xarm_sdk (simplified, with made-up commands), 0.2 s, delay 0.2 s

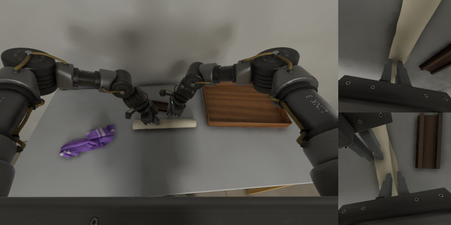R 544 2 60, -2 37 -93, 100 5 0, 14. L 506 62 59, 3 -38 -92, 100 6 0, 14. Base. Head 0 54. Camera 122 0 668, 59 0 -81, 0 -100 0
right.set_servo_cartesian([544.3, 2.0, 60.0, -179.8, -22.1, 93.0])
right.set_gripper_position(109)
left.set_servo_cartesian([506.0, 61.8, 59.3, 179.7, 22.3, 93.1])
left.set_gripper_position(106)
base.move(0.0, 0.0, 0.0)
head.move(-0.1, 54.1)

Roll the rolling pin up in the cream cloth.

right.set_servo_cartesian([534.1, 1.8, 65.8, -179.9, -22.1, 93.1])
left.set_servo_cartesian([542.5, 64.5, 56.0, 179.9, 22.2, 93.3])
left.set_gripper_position(107)
base.move(0.2, 0.0, 0.0)
head.move(-0.1, 54.0)
